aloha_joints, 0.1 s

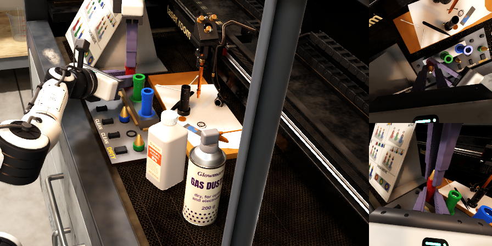R joints 68 -15 -100 76 -1 -38 -100, 449 360 57, 51 80 -32, 84 -54 0, 23. L joints 110 65 -104 101 -81 92 -140, 448 358 110, 0 0 -100, 9 -100 0, 24. Torso joints 284. Base. Camera 559 -793 726, 2 82 -57, 100 3 8
[1.916, 1.136, -1.817, 1.761, -1.415, 1.611, -2.440, 0.19, 1.188, -0.264, -1.753, 1.326, -0.010, -0.656, -1.740, 0.18, 0.284, 0.000, 0.000, 0.000]

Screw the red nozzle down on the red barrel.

[1.923, 1.134, -1.830, 1.761, -1.413, 1.605, -2.772, 0.30, 1.185, -0.265, -1.754, 1.324, -0.012, -0.651, -1.740, 0.08, 0.284, 0.000, 0.000, 0.000]
